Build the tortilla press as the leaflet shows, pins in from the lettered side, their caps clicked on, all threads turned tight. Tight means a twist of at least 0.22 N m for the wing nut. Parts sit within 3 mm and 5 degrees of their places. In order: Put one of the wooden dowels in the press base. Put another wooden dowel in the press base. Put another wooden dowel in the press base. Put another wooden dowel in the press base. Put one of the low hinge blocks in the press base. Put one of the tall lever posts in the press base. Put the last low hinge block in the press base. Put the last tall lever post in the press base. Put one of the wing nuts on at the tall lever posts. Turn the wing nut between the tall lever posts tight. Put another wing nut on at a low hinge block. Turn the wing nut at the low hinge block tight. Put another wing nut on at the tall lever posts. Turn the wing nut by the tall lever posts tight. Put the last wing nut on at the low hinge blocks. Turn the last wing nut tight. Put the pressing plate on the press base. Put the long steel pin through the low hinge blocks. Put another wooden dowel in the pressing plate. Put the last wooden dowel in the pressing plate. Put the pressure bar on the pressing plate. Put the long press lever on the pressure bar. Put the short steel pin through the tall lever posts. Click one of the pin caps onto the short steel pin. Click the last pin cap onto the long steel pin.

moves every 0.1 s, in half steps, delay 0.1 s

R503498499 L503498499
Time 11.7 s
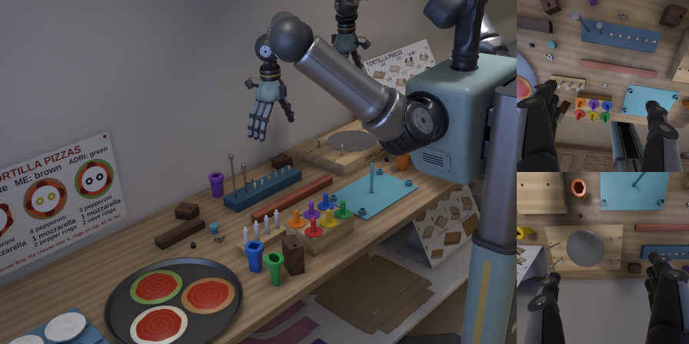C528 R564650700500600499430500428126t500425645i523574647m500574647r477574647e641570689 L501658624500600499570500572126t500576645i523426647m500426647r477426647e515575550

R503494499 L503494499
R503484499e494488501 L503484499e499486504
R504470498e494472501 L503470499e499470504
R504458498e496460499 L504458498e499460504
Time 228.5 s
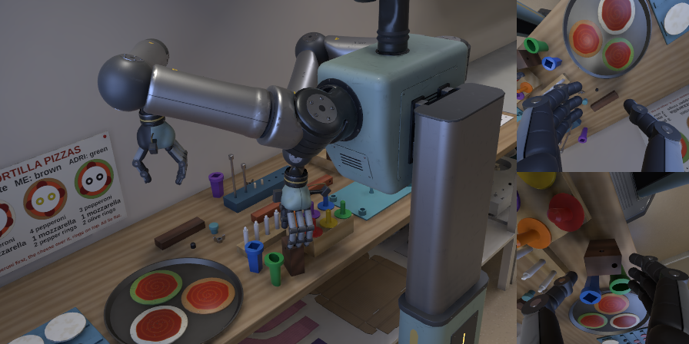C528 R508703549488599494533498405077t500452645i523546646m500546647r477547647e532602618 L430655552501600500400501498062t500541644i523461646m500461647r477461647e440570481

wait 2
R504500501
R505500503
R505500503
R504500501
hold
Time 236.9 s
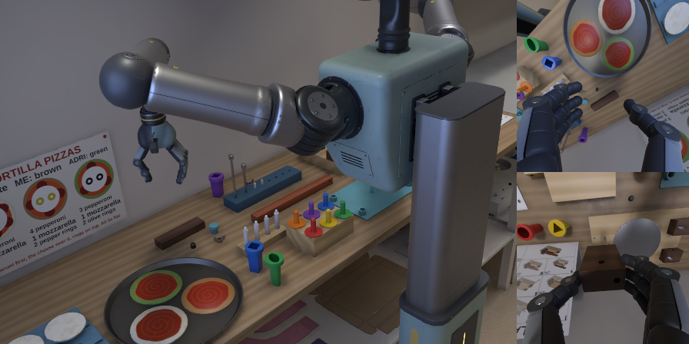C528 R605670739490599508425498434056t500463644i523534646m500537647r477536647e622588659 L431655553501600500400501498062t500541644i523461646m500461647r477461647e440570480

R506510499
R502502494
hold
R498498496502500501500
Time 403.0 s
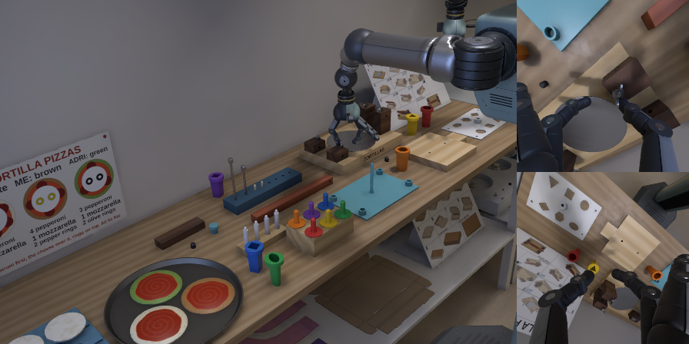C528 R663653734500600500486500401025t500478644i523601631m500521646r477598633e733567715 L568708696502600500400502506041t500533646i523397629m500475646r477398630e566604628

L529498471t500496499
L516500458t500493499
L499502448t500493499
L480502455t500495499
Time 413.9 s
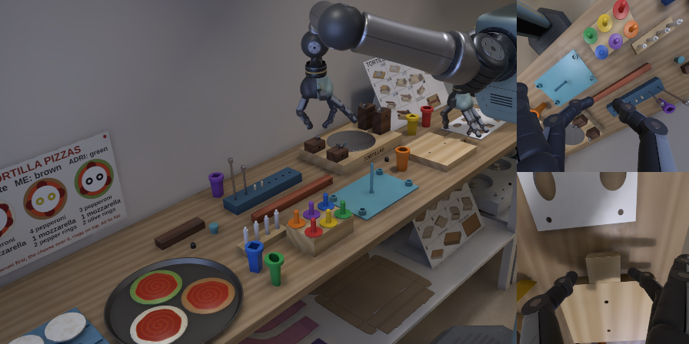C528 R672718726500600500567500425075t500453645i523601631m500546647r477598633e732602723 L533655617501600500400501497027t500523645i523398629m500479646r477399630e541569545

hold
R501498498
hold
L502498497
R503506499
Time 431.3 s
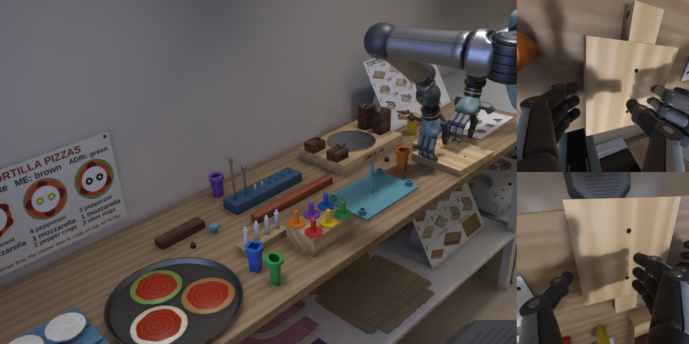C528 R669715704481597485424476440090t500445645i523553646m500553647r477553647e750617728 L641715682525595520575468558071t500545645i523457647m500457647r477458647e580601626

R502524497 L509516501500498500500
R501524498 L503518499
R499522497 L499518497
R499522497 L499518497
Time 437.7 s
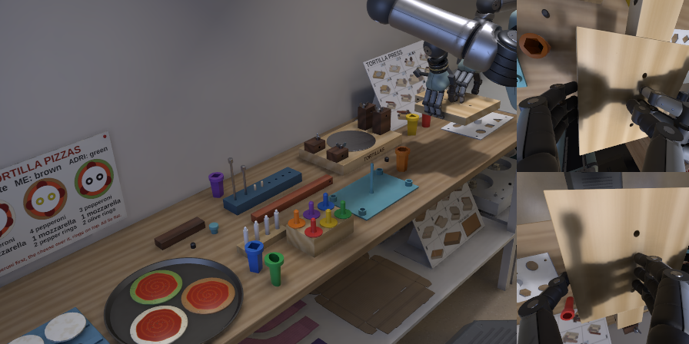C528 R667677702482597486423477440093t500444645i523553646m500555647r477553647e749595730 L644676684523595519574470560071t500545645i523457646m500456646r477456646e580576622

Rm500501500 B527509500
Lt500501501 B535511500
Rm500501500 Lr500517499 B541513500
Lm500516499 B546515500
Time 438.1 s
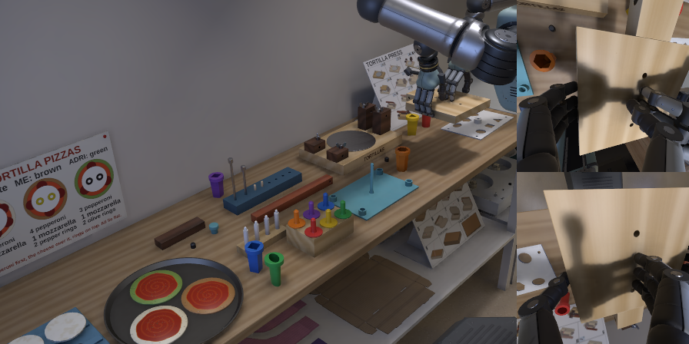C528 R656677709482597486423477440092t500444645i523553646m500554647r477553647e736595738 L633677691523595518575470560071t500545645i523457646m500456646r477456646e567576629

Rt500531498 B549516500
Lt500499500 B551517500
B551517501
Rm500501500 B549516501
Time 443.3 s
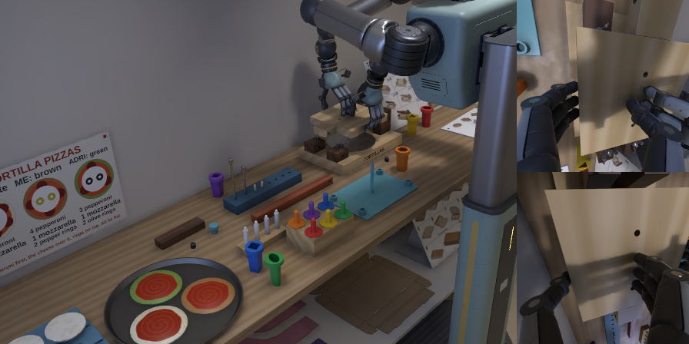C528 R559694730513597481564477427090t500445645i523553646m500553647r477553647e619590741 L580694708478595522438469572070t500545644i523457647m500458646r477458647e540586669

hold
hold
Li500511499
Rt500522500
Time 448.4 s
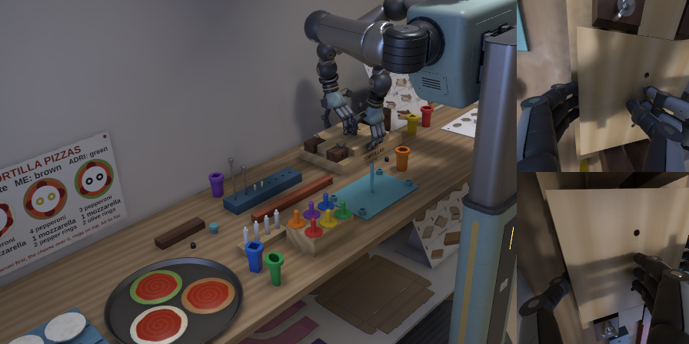C528 R562713731515597479563474427090t500446645i523553646m500553647r477553647e615603739 L582713709481596519437473573069t500545644i523458647m500458647r477458646e542599672

hold
Rt500523500
Lm500511499r500510499
Li500511499
hold
Rt500522500
R510504485
R508502488 L491496506i500510499m500510499
R504500493 L494496501
R503500495t500521500 L499496497r500509500
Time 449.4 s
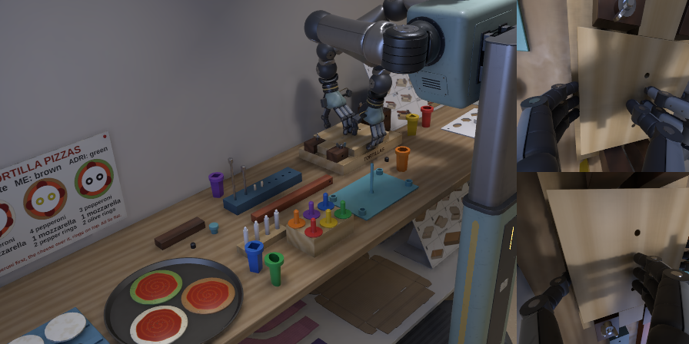C528 R561713732516596479564474427088t500448645i523553646m500553647r477553647e615603738 L582713709481596519437473572068t500545644i523459646m500459647r477459646e542600672

R502498497 L501496496r500508500
R502498497t500516499 L502496494i500507500m500507499
R499496497t500513499 L503494495i500505500r500505500
R501494496t500510499 L503494495m500504500r500503500
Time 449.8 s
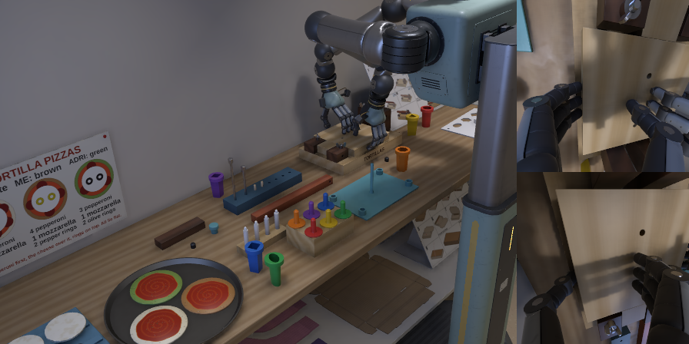C528 R560714733517596478563472428081t500454646i523553646m500553647r477553647e613604737 L583713708480596520437472572064t500545644i523463646m500463646r477462647e543600673

R499494497t500507500 L503494495i500501500m500502500
R501494498t500505500 L503494495i500499500m500499500r500500499
R501494498t500502500 L503494495i500497500m500498500r500498499
Rt500499500 Li500494500m500495500r500495500
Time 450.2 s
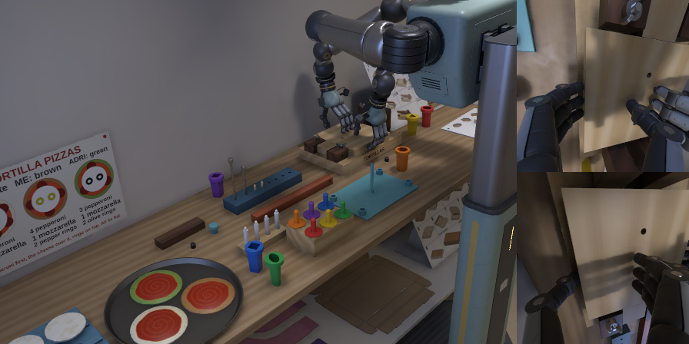C528 R560713733517596477563472428079t500456646i523553646m500553647r477553647e612604736 L584712707479596521437471572064t500545644i523462646m500463646r477462646e543599673

Rt500497500 Lm500494500r500494500
Rt500494500 Li500496500
Rt500493500
Rt500492499
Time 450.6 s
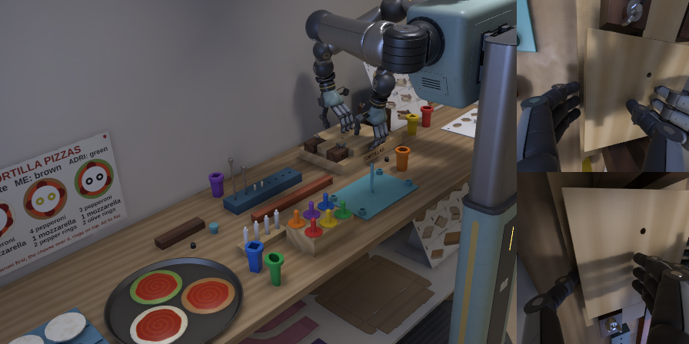C528 R560713733517596477563472428085t500451646i523553646m500553647r477553647e612604736 L584712707479596521437471572069t500545644i523458647m500458646r477458646e543599673

Rt500494499
hold
hold
L502482497
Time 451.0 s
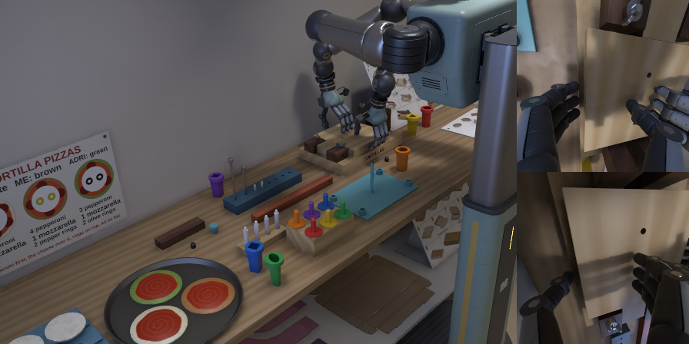C528 R560713733517596477563472428089t500446645i523553646m500553647r477553647e612604736 L584712707479596521437471572070t500545644i523458646m500458646r477457646e543599673

Rt500499500 L502468497
L501464498e499468497
L501468498e498470496
L501478498e495488497
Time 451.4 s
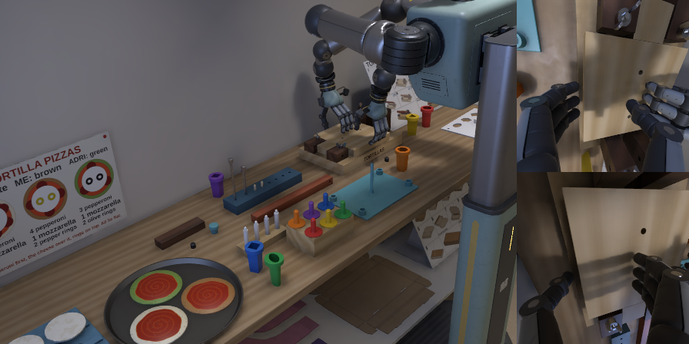C528 R560713733517596477563472428090t500446645i523553646m500553647r477553647e613604736 L584705707480596521437471572070t500545644i523458646m500458646r477457646e543594672

Le497496498
hold
hold
Lt500500501i500499500m500499501r500499501
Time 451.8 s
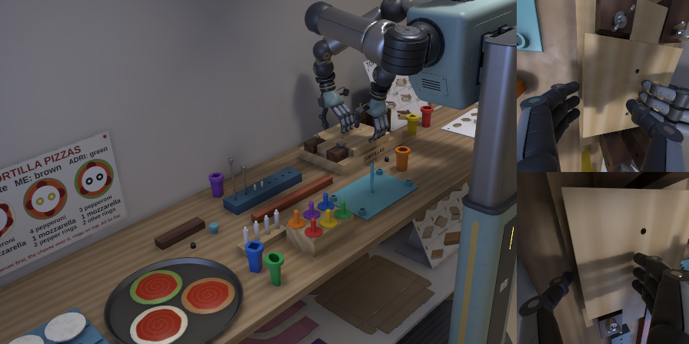C528 R560713733517596477563472428090t500446645i523553646m500553647r477553647e612604736 L584704707479596521437471572070t500545644i523458646m500458646r477457646e543593672

L502498497t500505502i500491501m500495502r500490501
Lt500511503i500474500m500485502r500472499
Lt500524502i500453490m500476501r500459494
Lt500528499i500453484m500475499r500460488
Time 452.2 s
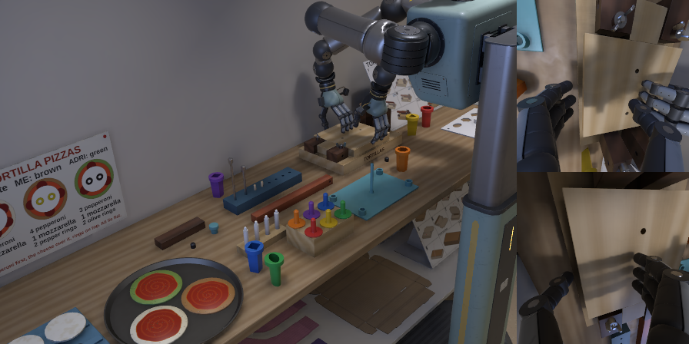C528 R560713733517596477563472428090t500446645i523553646m500553647r477553647e612604736 L584704707479596521437471572095t500556647i523432647m500443649r477431646e543593672

Lt500520498i500472488m500483498r500470486
Lt500510497i500487491r500482488
Li500492494r500489491
Lr500494495
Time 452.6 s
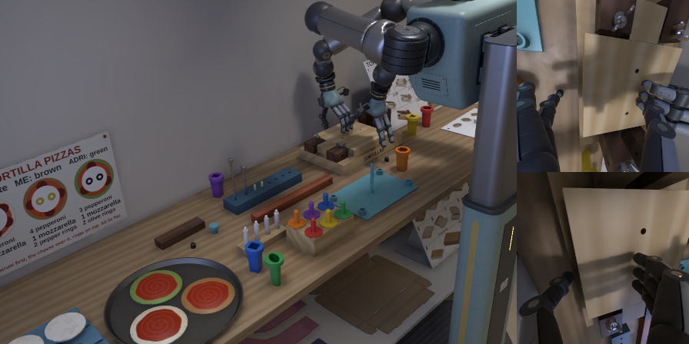C528 R560713733517596477563472428090t500446645i523553646m500553647r477553647e612604736 L584704707479596521437471572126t500574646i523401632m500426647r477401632e543593672

R501494498 L501496498
R501476498 L501482498
R502456497 L501466498
R505434496 L501452498
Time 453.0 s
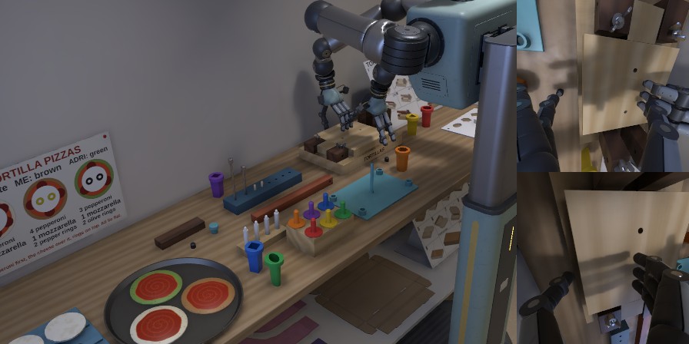C528 R559708733517596478564472428089t500446645i523553646m500552647r477553647e613601737 L584701707479596521437471572126t500575645i523397629m500426647r477397629e542590672

R505422496 L501444498t500501500
R502430497 L501448498
R502446497m500504500 L501458498e501458491
R502470497 L499476497
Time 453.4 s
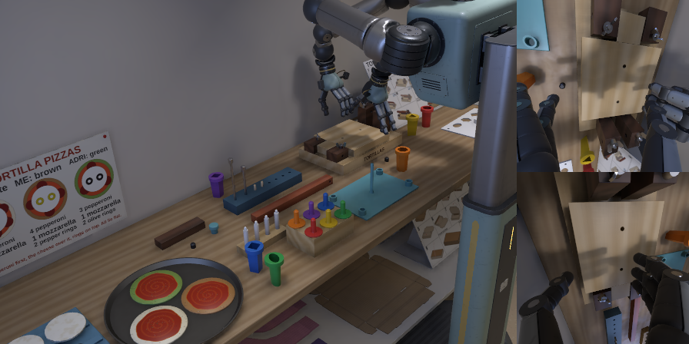C528 R560694733517596478564472428088t500446645i523553646m500551647r477553647e616591739 L584690707479596521437471572126t500575645i523397629m500426647r477397629e542582670

hold
Rm500503499 Lt500502499
L500498500
Rm500503499
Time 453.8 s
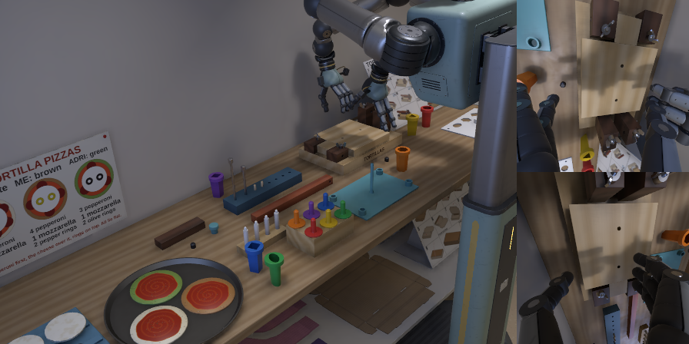C528 R560693734517596477563472428089t500446645i523553646m500552647r477553647e616591739 L584689707479596521437471572126t500575646i523397629m500426647r477397629e542581670

hold
B498503500
Rm500504500 Lt500503498 B494512500
B488526500
B482538500
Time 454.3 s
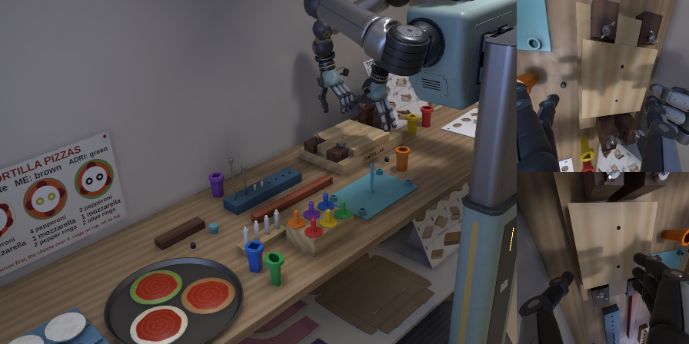C528 R559693731517596477564472428089t500446645i523553646m500553647r477553647e614591733 L583690704479596520437471572126t500574645i523397629m500426647r477397629e540581664

Lt500504498 B477547500
Rm500503499 B475552500
Rm500503499 B474553500
B476548500
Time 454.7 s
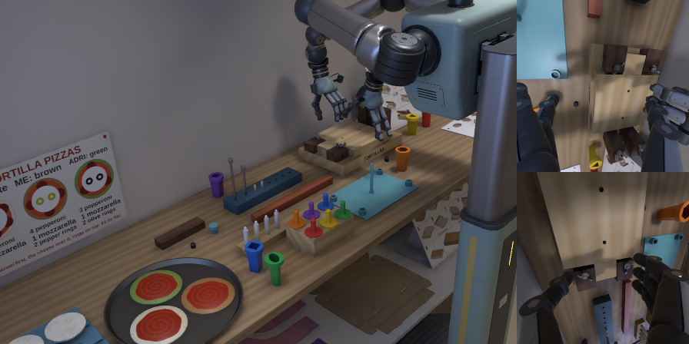C528 R549692708517596478563472428089t500446645i523553646m500553647r477553647e604590711 L573689681479596521437471572126t500575645i523397629m500426647r477397629e531580642

B480541500
B485531500
Lt500504499 B491519500
hold
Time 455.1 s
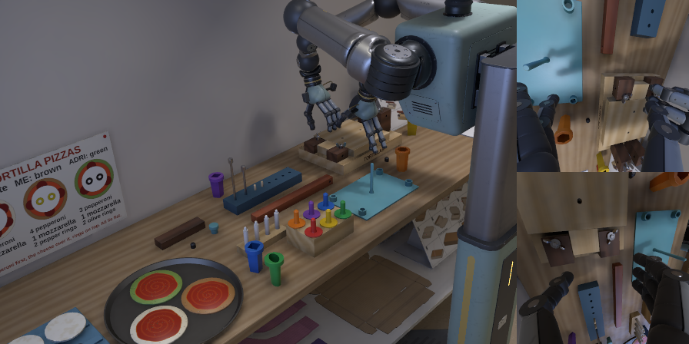C528 R542692691517596478563472428089t500446645i523553646m500553647r477553647e598591696 L566689664480596521437471572126t500575645i523397629m500426647r477397629e525581627

hold
Lt500505498
hold
hold
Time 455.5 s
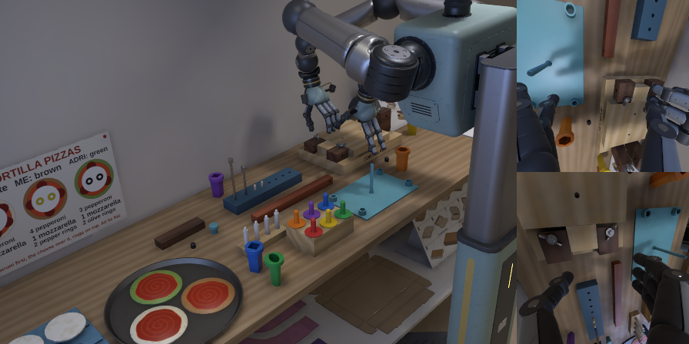C528 R542693692517596477563471428089t500446645i523553646m500552647r477553647e598591696 L567690665479596520437471572126t500575645i523397629m500426647r477397629e525581627

Rm500504500
Rm500505500
Lt500505497
hold
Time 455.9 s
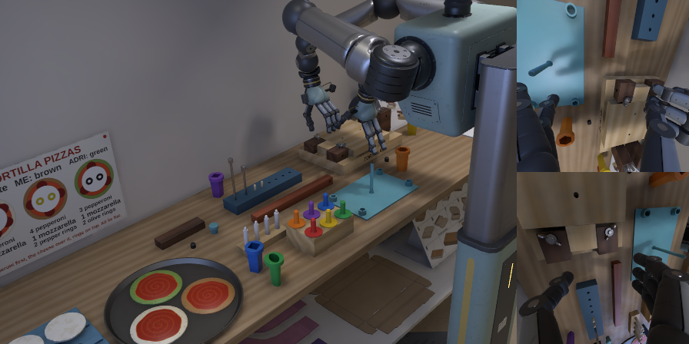C528 R542692691517596477563472428089t500446645i523553646m500553647r477553647e598591696 L566689664479596521437471572126t500575645i523397629m500426647r477397629e525581627

hold
R513478502502502501500m500504499 L487482494t500500499m500502500
R529458507503506502500 L470464484499498497500t500495500m500506500
R553450521505516503500 L452466477497478486500t500492500m500509500
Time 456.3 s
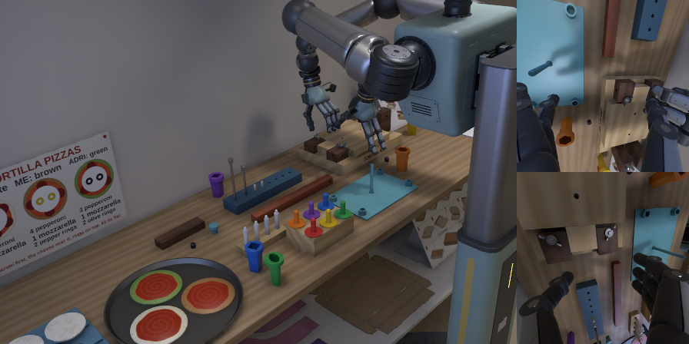C528 R543690692516596478563472427090t500446645i523553646m500554647r477552647e602587699 L565687663480596521437471572126t500573645i523397629m500428647r477397629e521578624

R574452533507526504500m500499500 L443476474494458474500t500492499m500510499
R585452543510532507500m500497500 L440484474491448467500t500491499m500510499
R586456544511532505500e611470551 L440488474492448466500t500492499m500510499
R587456542509532504500e601460532 L440490474490448464500t500493500m500510500
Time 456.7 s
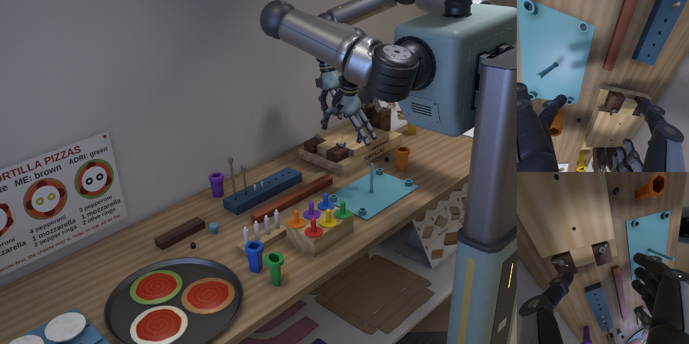C528 R559680700508598481548480415091t500446645i523553646m500554646r477553647e626581713 L552682658494599512414489550104t500563645i523397629m500441647r477397629e503580606

R587456539509532504500e601460522 L438490470489446466500t500494500m500511500
R587458539511532502500e600472517 L436492469489446466500t500493500m500511500
R586460541509532501500e596482512 L436492469487448465500t500492500m500512500
R586460541509532501500 L435494471487450465500t500492499m500511500
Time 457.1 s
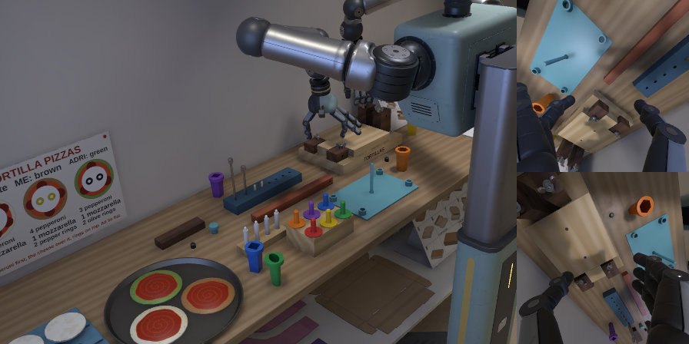C528 R577671710502599488526488404090t500446645i523553646m500554646r477553647e650574717 L540681652516598506402516512084t500555645i523397629m500454646r477397629e491586586

R586460544510532500500e589478497 L435494471487450465500t500492499m500512500
R587460542510532500500e580472489 L435494468485450466500t500491500m500512500
R584460540510532500500e578482488 L433494467483448464500t500491500m500512500
R582460539511532498500e574494487 L433496467485450466500t500491500m500512500
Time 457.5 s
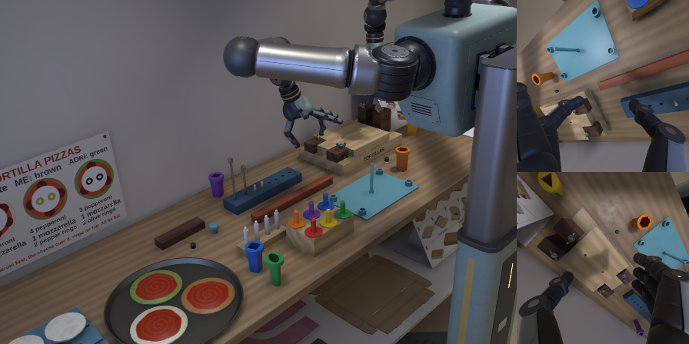C528 R598661721499600496499496400090t500446645i523553646m500553646r477553647e670569715 L524679645543590507416543467059t500545645i523397629m500469646r477397629e485592568

R580462539509528497500e564490483 L431496466485452466500t500491500m500511500
R567464533507516497500e549480480 L428496463483452464500t500490500m500505500
R549470524e533486486 L427496465481452463500t500489500m500504500
R527482511e513496495 L425498464481452463500t500488500
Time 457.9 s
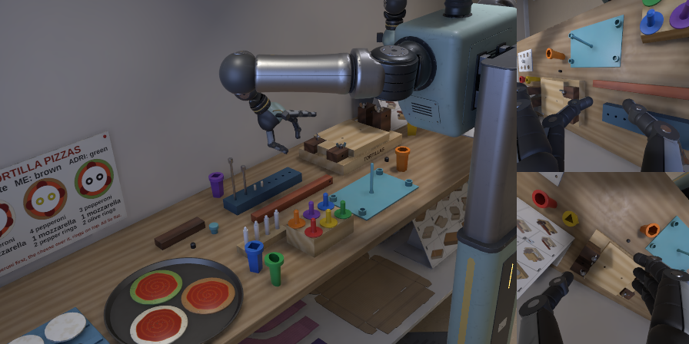C528 R612654728499600501486501401090t500446645i523553646m500553646r477553647e683567711 L509678638562577515448555435039t500535645i523397629m500478646r477397629e484597557

R509494501498500499500e498498499 L424498463483452462500t500488500
L423500460483452462500t500498500m500504499
L420500458481452463500t500491497i500503503m500517494r500504503
R501498498 L418498457481454463500t500498500i500501500m500499500r500501500
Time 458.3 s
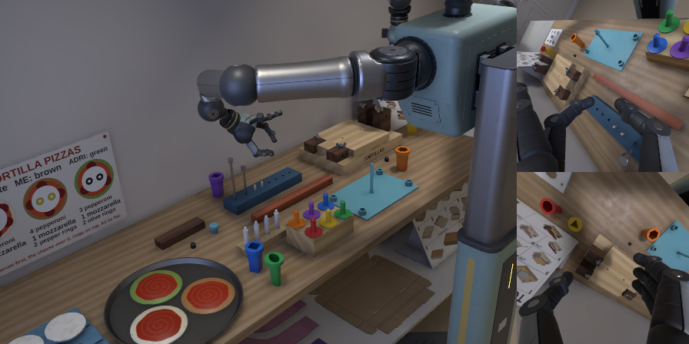C528 R613653729500600500486500401090t500446645i523553646m500553646r477553647e684567711 L494677632573562529487554417027t500527645i523397629m500482646r477397629e484602552

L417498458483456462500t500499500m500498501r500499499e501506534
L413502458481456460500t500493498i500501501m500505498r500501501e500502550
L405504458480456462500t500498501i500498498m500496502r500499499e501514559
L404506459480458465500m500495502e503536553
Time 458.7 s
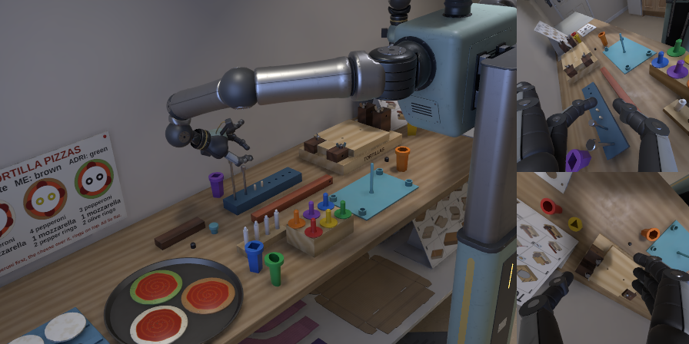C528 R613653729500600500486500401090t500446645i523553646m500553646r477553647e684567711 L471678622575544549536536414016t500521644i523401632m500488644r477399630e484604560

L406514463480460465500i500496496r500498499e507564536
L422536479479462467500e516594530
L450560500479466471500i500497498e525610531
L493576524482472476500m500499500e522586517
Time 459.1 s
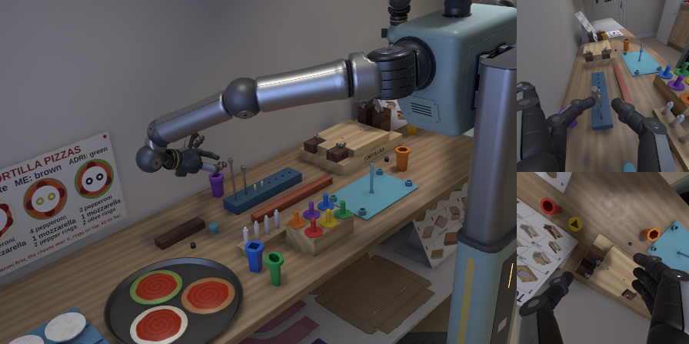C528 R613653729500600500486500401090t500446645i523553646m500553646r477553647e684567711 L455683618570536562562514422024t500522645i523401633m500481647r477397629e487621567

L531580543487480484500i500496496e517554504
L540562544493488493500i500498498e511532505
L534540532
L522522517
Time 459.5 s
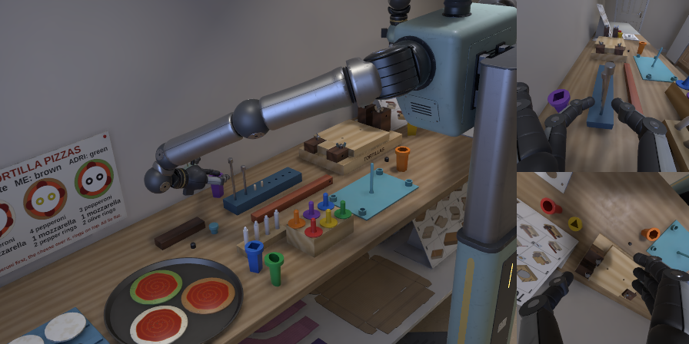C528 R613653729500600500486500401090t500446645i523553646m500553646r477553647e684567711 L459698626566534567571500430024t500522645i523398630m500480647r477397629e489629568

L513510506500500500500
L504502501
hold
L504498501
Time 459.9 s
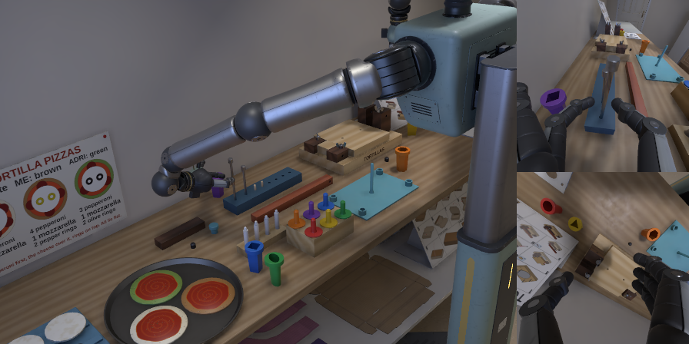C528 R613653729500600500486500401090t500446645i523553646m500553646r477553647e684567711 L460701627566534567571500430024t500522645i523398629m500480647r477397629e490630569

hold
hold
L504496498
L506496499
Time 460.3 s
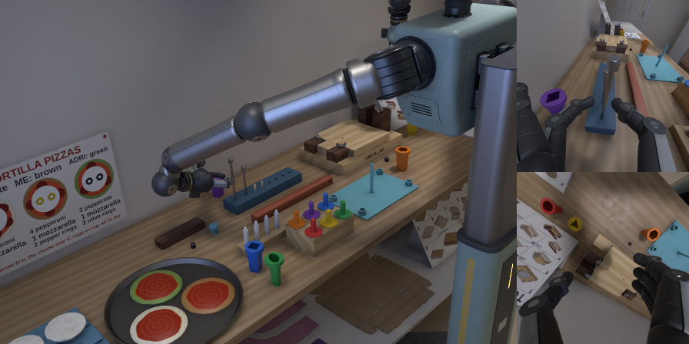C528 R613653729500600500486500401090t500446645i523553646m500553646r477553647e684567711 L461701628566534567571500430024t500522645i523398629m500480647r477397629e490630569

L513502502
L523506506
L523506508
L516504508
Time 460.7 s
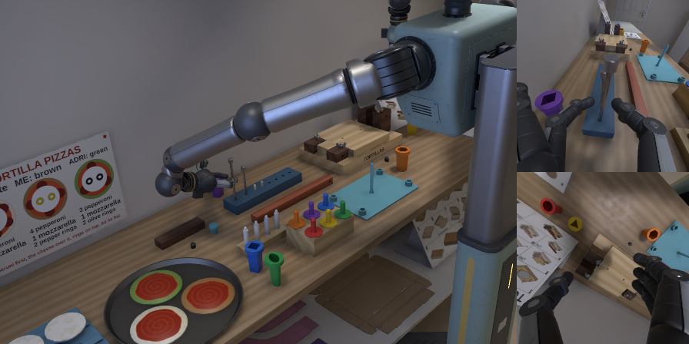C528 R613653729500600500486500401090t500446645i523553646m500553646r477553647e684567711 L464702629566534567571500430024t500522645i523398629m500480647r477397629e490630567

L511502505
L509500504
L506500502
L504498501
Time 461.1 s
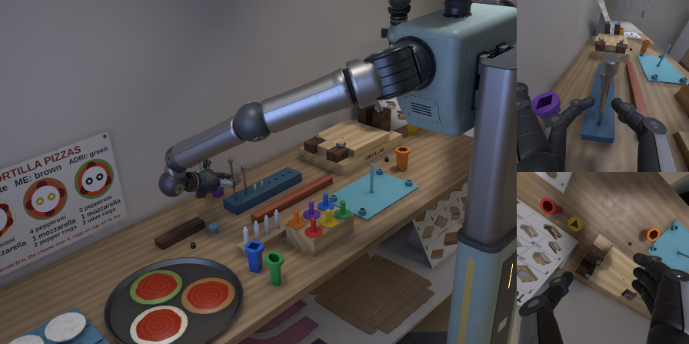C528 R613653729500600500486500401090t500446645i523553646m500553646r477553647e684567711 L465703630566534567571500430024t500522645i523398629m500480647r477397629e490630567

hold
hold
L504498498
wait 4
L506496499
hold
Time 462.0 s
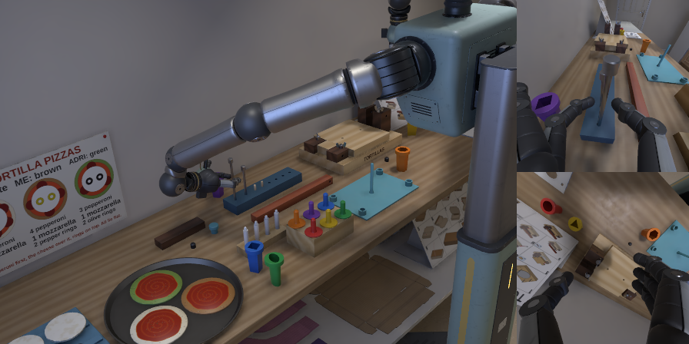C528 R613653729500600500486500401090t500446645i523553646m500553646r477553647e684567711 L465703631566534567571500430024t500522645i523398629m500480647r477397629e490630567

hold
hold
L501498498
hold
L502498497
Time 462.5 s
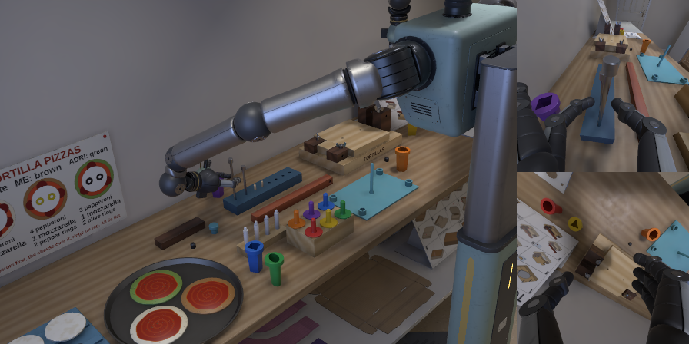C528 R613653729500600500486500401090t500446645i523553646m500553646r477553647e684567711 L465703630566534567571500430024t500522645i523398629m500480647r477397629e490630567

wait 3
Lt500496500m500504500
Lt500494500m500506500
hold
Lt500494500m500506500
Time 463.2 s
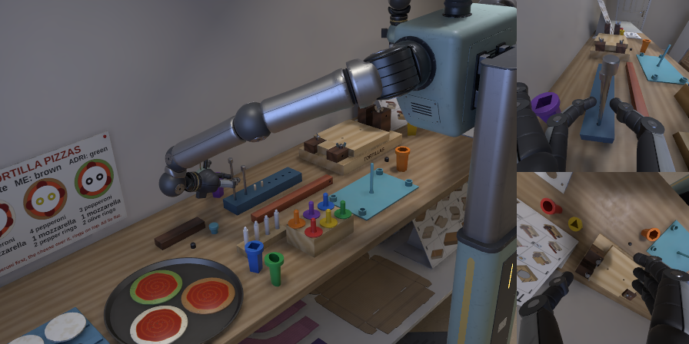C528 R613653729500600500486500401090t500446645i523553646m500553646r477553647e684567711 L465703630566534567571500430016t500518645i523398629m500485647r477397629e490630567

Lt500494500m500506500
Lt500494500m500506500
Lt500494500m500506500
Lt500499499m500502499
